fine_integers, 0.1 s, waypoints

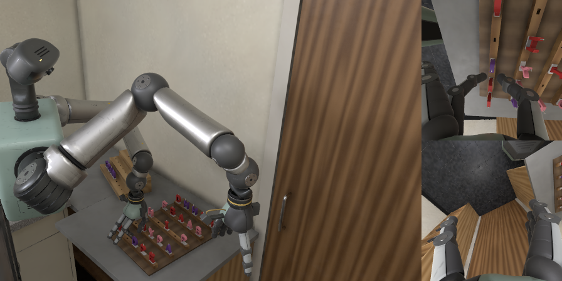R 501 -453 1297, 0 0 -100, 0 100 0, 126, tips 0 -75 145, 23 74 147, 0 74 147, -23 74 147. L 365 93 961, -5 -1 -100, 94 34 -5, 17, tips 0 18 145, 23 -101 131, 0 -17 146, -23 -103 129. Base. Camera 101 -1130 2006, 38 81 -45, 92 -40 5
50117,-45277,129667,-1,-31397,-28,12610,0,-7530,14509,2303,7362,14674,0,7362,14674,-2303,7363,14674,36508,9349,96104,-17823,-25418,645,1749,0,1844,14521,2303,-10070,13094,0,-1675,14642,-2303,-10296,12869,0,0,0

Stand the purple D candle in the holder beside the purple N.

50137,-45201,129687,2,-31406,-20,12610,0,-7528,14510,2303,7360,14675,0,7360,14675,-2303,7360,14675,36246,9534,94818,-17844,-25386,649,1706,0,1835,14528,2303,-10266,12935,0,-1627,14635,-2303,-10320,12878,18,39,-11
